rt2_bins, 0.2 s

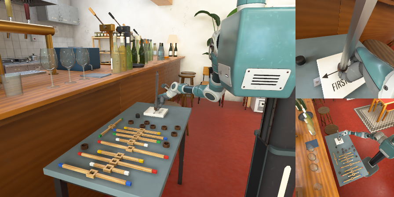R 365 -696 775, 38 20 -90, 55 -83 4, 19, tips 16 23 125, 15 69 125, 7 45 63, -10 43 57, -22 42 51. Base. Camera 264 592 1215, 13 -95 -28, -99 -13 1

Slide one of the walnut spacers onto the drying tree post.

0 129 128 123 128 128 128 202 128 124 128 128 132 128 128 128 129 128 128 128 128 128 128 128 128 128
